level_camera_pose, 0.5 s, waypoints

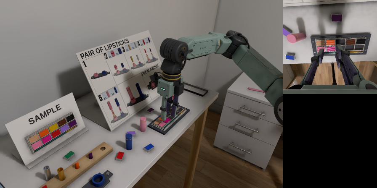R 109 478 677, 0 100 0, 65 0 76, 35. Base. Camera 529, 1 51 86, 100 -2 0
R527620419500600500565500576035 B500500500

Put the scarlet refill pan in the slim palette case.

R505608394500600500594500534032
